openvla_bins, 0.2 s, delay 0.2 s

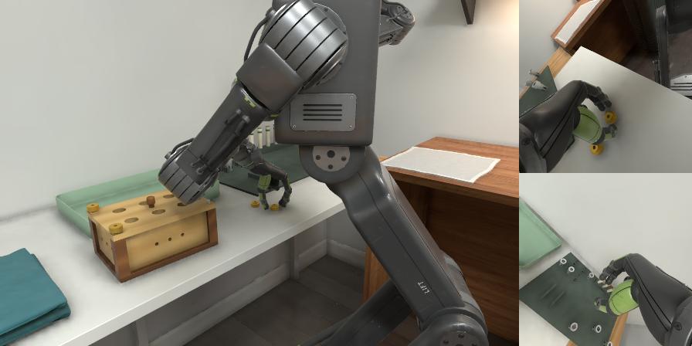R 59 -419 1201, 3 95 31, -83 -14 53, 33, tips 15 23 125, 24 70 126, 6 70 126, -10 40 66, -22 39 59. L 42 85 1064, 5 95 30, -91 17 -39, 35, tips 15 -21 124, 24 -71 125, 7 -71 125, -10 -41 61, -21 -39 56. Base. Camera 1192, -3 -95 -31

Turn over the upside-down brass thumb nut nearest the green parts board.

128 128 128 128 128 128 87 128 128 128 128 128 128 128 128 128 128 128 128 128 128 128 115 114 109 128 118 125 90 128 128 128 128 128 128 128 128 128 128 128 129 129 128 129 128 128 128
